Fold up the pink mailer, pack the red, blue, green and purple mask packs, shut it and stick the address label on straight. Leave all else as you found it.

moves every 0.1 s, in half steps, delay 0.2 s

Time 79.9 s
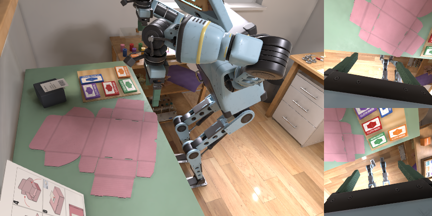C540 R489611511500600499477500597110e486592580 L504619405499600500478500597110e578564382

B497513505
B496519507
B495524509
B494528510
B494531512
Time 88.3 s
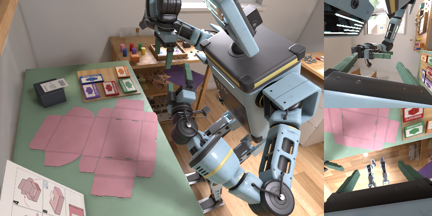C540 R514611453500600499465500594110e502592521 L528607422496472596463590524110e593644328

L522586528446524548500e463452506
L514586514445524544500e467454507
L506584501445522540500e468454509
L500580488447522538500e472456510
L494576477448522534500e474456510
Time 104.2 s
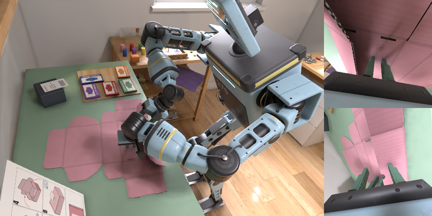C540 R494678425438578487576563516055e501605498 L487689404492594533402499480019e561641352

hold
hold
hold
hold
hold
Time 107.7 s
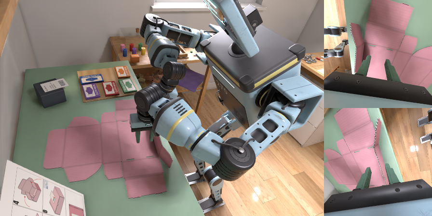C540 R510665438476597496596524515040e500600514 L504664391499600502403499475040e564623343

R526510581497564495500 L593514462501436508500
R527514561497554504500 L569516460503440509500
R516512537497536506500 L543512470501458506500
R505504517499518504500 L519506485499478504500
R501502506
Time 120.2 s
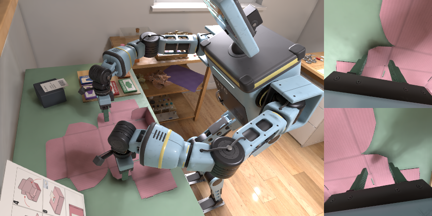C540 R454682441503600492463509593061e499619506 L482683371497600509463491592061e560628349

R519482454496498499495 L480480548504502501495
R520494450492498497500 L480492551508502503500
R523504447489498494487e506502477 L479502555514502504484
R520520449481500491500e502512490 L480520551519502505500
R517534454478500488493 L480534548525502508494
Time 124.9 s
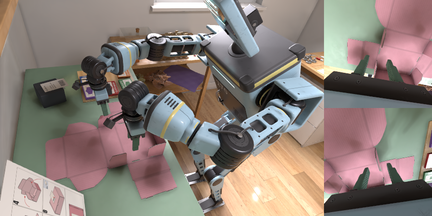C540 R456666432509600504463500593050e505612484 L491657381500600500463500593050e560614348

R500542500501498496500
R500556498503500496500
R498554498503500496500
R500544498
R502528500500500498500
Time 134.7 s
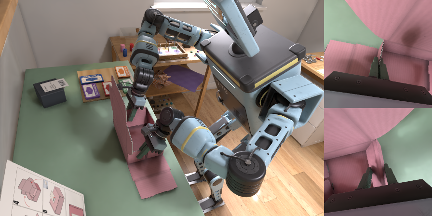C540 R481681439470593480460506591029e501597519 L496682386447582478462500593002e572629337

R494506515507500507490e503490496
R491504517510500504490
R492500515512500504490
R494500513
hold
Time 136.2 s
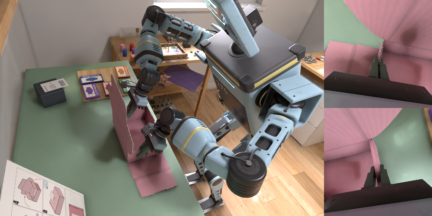C540 R479679441458590485460496592011e502593517 L496682387447582480463498593002e572629337

hold
R500498502502500500500
hold
hold
hold
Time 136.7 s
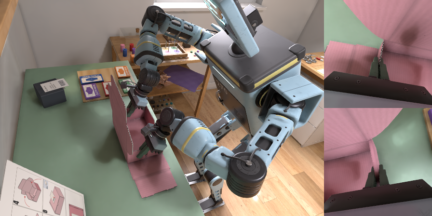C540 R479679441458590486460495591009e502593517 L496682386447582480463498593002e572629337

R500520502
R500540502
R499546504
R499546504
R499554506
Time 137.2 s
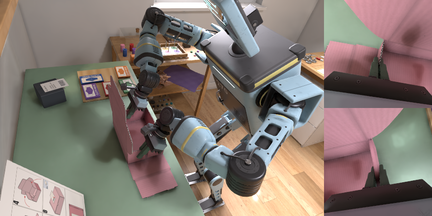C540 R479681441458590485459497591010e501595517 L496682386448582479463501593002e572629337

R499558506
R501554506
R501550506
R501544506508502499504
R501536506508502499510
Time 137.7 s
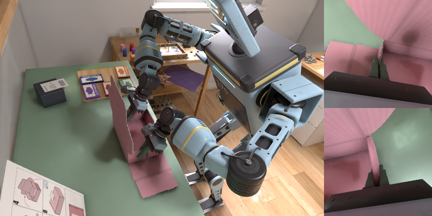C540 R479686441458589483459498591009e500597517 L496682386447582478463500593002e572629337

R499530506508500499505
R497516504
hold
hold
hold
hold
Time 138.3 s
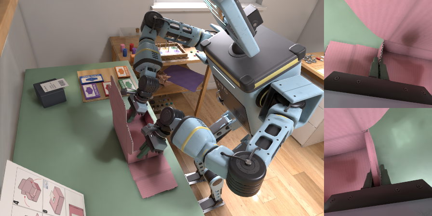C540 R479688442459590486460496591015e500599515 L496682386447582478463500593002e572629337

R496508499494500501500
R496502497490500498485
R496502499
R498502500 L498502500502500500528
R498502500498500502500
hold
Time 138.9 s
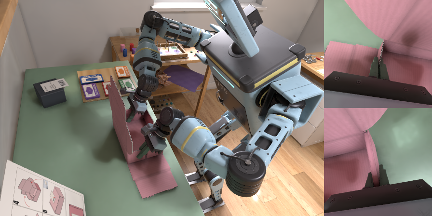C540 R479688441460590483460499591009e500599517 L496682386447582479463500593002e572629337

hold
L504496501500500502510
L515476506
L531452511500500500470
L544434505509498495500
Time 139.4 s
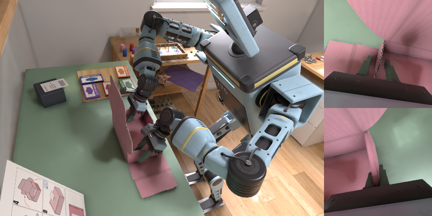C540 R479688441460590483460500592009e500599518 L496682386447582479463499593040e572629337

L552426492522494491500
L548440463543490484500
L542456436562486479496
L539468419568484478500
L536476415563484484500
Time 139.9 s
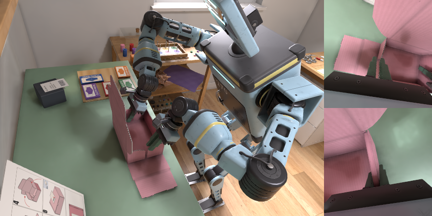C540 R479688441460590483460500592009e500599518 L506667386450586487460491591010e582622329

L536488411552484492500e608504468
L537500407543486499500e607502476
L537514407538488506500
L536526415533490509500
R500502500 L526528435524494512500
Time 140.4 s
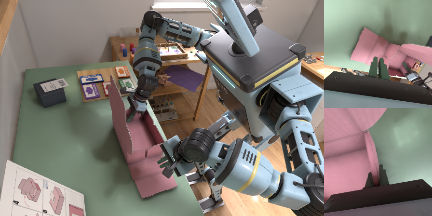C540 R479688441460590483460500592009e500599518 L518661361461586533444450566005e612623318

L514526460514498512500
L507516483507500507500
hold
L500502500
hold
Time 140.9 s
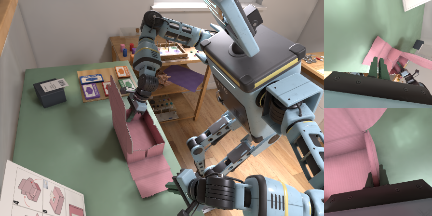C540 R479688441460590483460500592009e500599518 L524668346452574547447433552005e628625317

hold
R500502500492500499500 L498506502500502500500
R498502502485500496500 L495512503
R498502502477500492500e499510542 L495516503
R498502502475500492500 L497516504500502500500
R498502502475500492500 L497516508502504500500
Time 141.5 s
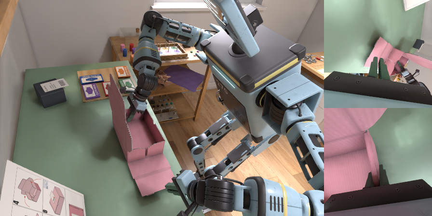C540 R479688442462590478460505591009e500600521 L524669346452574548448433552005e627626317

R498502502477500492500 L491516517504508503500
R498502500483500495500 L482514538505514505500
R500502500488500498500 L473510556505520505507
R500502498502500502500 L470512564504526503500
R500502498515500508500 L470516564502528502522e438516508
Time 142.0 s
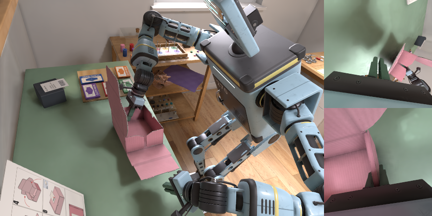C540 R479688442469587461462526589009e500603532 L521673351454572552452430554005e624628317

R501504496524500512500 L473512556500526500500
R501504496530500515500 L478502549500522500520
R501502496526500514500 L478494547502520502500
R500502498519500511500 L476486547504518503516
R500502498509500506500 L476480551506512503500
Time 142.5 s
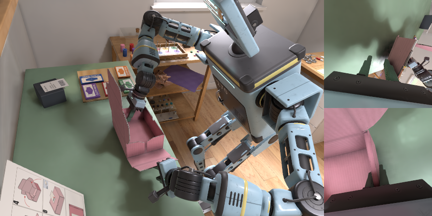C540 R479688442464590474460510591009e500600523 L514676367467570563467429562042e609633320

R500502500506498503500 L475478555508504503500
L475482559
L474488563
L474496563
L477506555496498499500e459494516
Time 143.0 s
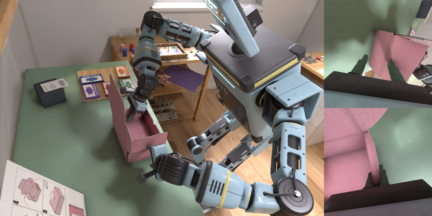C540 R479688441461590482460501592009e500599518 L508672381471567569474426561058e598635323

R500502498 L483512544473496492500
L491518529446494485500
L494526515433490487497
L495530505430488495492
L496534497431490501500
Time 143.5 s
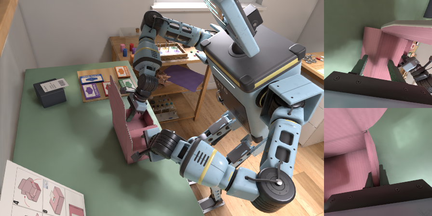C540 R479688442460590483460499591009e500599518 L503672393473576558470435570058e586630328

L497538493438492507490
L500536488448494510500
R501502496498500502500 L500536488459496514490
L502528486472498514488
L502520488482498511490
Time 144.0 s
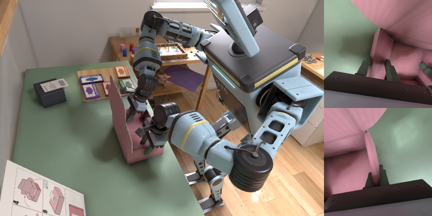C540 R479688442460590483460500592009e500599518 L502680393468595498462488592040e571620337

L504512486487500506486
L504508485492500499490
L507506483493500495490
L505502483489498494490
L504502485489498494490
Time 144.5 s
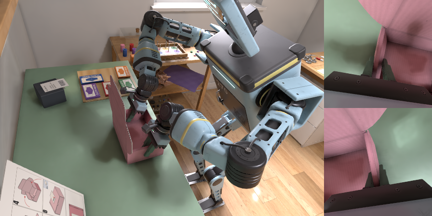C540 R479688441460590483460500592009e500599517 L502682391459590483461500592023e569620338

hold
L504502488493500495490
L504496488493500495490
L502492490492498497491
L501490494494498497492
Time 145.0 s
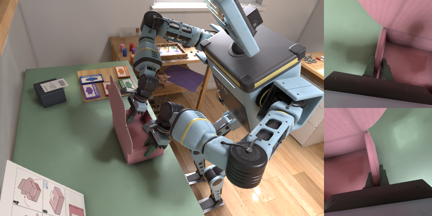C540 R479688441460590482460500592009e500599517 L502681390460590482461501592019e570619338

L501494494494500497500
L501498496494500497496
hold
hold
L500522498
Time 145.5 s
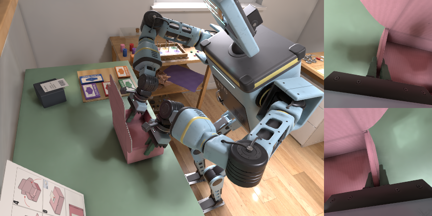C540 R479688441461590482460501592009e500599518 L503680389461590480461504592009e569618338

L500540498e498514502
L501544496498498500504e495516505
L503550494496498497500
L503558494
L503564494
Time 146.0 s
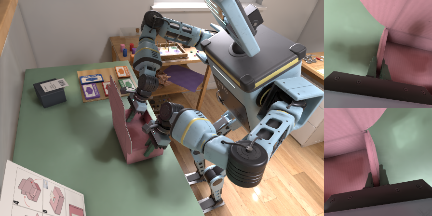C540 R479688442460590483460500592009e500599517 L503682389459589481462502592010e569619338

L503570494
L503568494
hold
L503536494495498493510
L503528494495498495505
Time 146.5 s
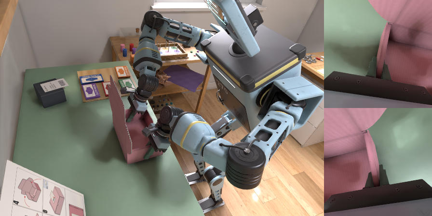C540 R479688442460590483460500592009e500599518 L503687389459589481462502592010e569622338

L501522496
hold
hold
hold
hold
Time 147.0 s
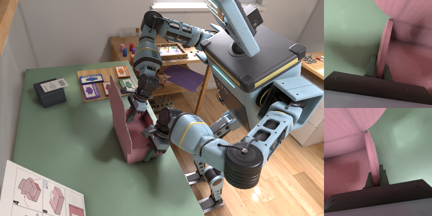C540 R479688442460590483460500592009e500599518 L503688389462590480462504592015e569622339

R502498500500500502500 L496502497504500503515
R504496501500502500500 L494484501507500505500
R504496501 L492464501505500507500
L498450502
L500438500
L500428500
